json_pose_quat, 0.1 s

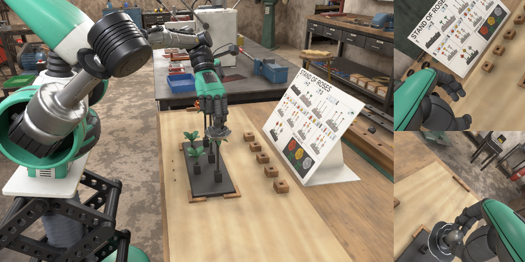R 499 -107 243, 1 0 -100, 16 -99 0, 15, tips 15 32 124, 24 62 125, 5 61 124, -10 42 56, -22 42 51. L 550 320 215, 0 0 -100, -91 41 0, 30, tips 15 -24 124, 23 -69 125, 6 -69 125, -10 -40 66, -21 -39 60. Base. Camera 360 -895 598, 9 89 -44, 99 -12 -4
{"right": {"position": [0.499, -0.107, 0.243], "rotation": [0.001, -0.997, -0.080, -0.005], "gripper": 0.015, "thumb": [0.015, 0.032, 0.124], "index": [0.024, 0.062, 0.125], "middle": [0.005, 0.061, 0.124], "ring": [-0.010, 0.042, 0.056], "little": [-0.022, 0.042, 0.051]}, "left": {"position": [0.550, 0.320, 0.215], "rotation": [0.000, -0.544, 0.839, -0.001], "gripper": 0.030, "thumb": [0.015, -0.024, 0.124], "index": [0.023, -0.069, 0.125], "middle": [0.006, -0.069, 0.125], "ring": [-0.010, -0.040, 0.066], "little": [-0.021, -0.039, 0.060]}, "base": [0.000, 0.000, 0.000]}

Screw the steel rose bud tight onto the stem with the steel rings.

{"right": {"position": [0.498, -0.108, 0.244], "rotation": [0.000, -0.990, 0.138, 0.000], "gripper": 0.001, "thumb": [0.018, 0.050, 0.117], "index": [0.021, 0.050, 0.121], "middle": [0.005, 0.055, 0.121], "ring": [-0.010, 0.043, 0.056], "little": [-0.021, 0.042, 0.051]}, "left": {"position": [0.550, 0.319, 0.215]}}
